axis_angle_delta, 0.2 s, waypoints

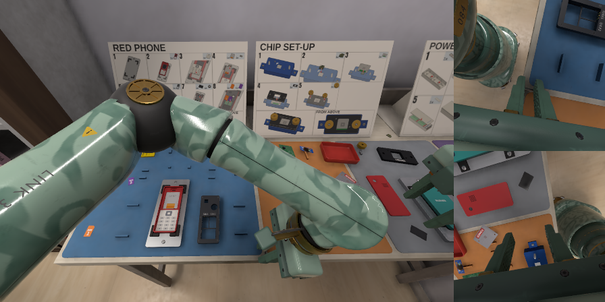R 331 -378 114, 1 0 -100, -100 0 -1, 48. L 275 -79 19, -1 38 -92, 100 2 -1, 15. Base. Head 0 48. Camera 175 0 447, 67 0 -74, 0 -100 0

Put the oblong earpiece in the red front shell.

right position: 0.0 0.0 0.0
left position: 0.6 0.4 0.7; gripper: 1.3
base: 0.0 0.0 0.0
